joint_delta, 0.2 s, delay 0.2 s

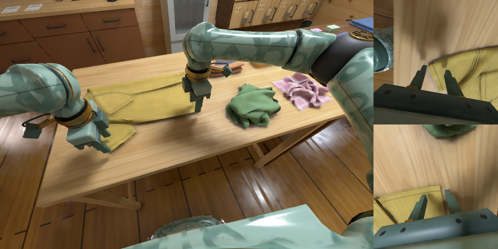R joints 104 29 -91 97 122 -106 5, 537 -109 38, -1 2 -100, -99 -11 1, 45. L joints 105 50 -93 126 121 -106 26, 437 191 40, 0 0 -100, 99 12 0, 45. Torso joints 191. Base. Head -11 56. Camera 205 -13 411, 55 -11 -83, -19 -98 0

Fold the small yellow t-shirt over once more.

R471497498491464519487500 L462495494493449521491500
